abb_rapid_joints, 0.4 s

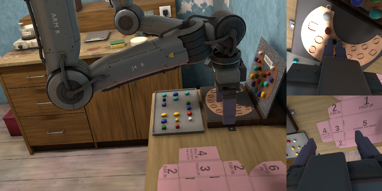R joints -10 4 -15 115 5 -104 10, 358 -173 201, 0 0 -100, 0 -100 0, 94. L joints 3 -1 -10 79 0 -82 25, 433 174 60, 0 0 -100, 26 -97 0, 9. Torso joints 726. Base. Camera 247 -813 609, -13 87 -48, 99 7 -13
T_ROB_R: MoveAbsJ [-9.8,4.0,-14.8,114.8,5.1,-104.4,10.3], vmax, fine, tool0;
T_ROB_R: g_MoveTo 94.0;
T_ROB_L: MoveAbsJ [2.6,-0.6,-10.3,79.1,0.3,-81.6,25.0], vmax, fine, tool0;
T_ROB_L: g_MoveTo 9.5;
Set_torso [726.4];
Set_base [0.0,0.0,0.0];

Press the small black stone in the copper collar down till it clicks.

T_ROB_L: MoveAbsJ [2.6,-0.6,-10.3,78.7,0.3,-81.3,25.0], vmax, fine, tool0;
T_ROB_L: g_MoveTo 0.0;
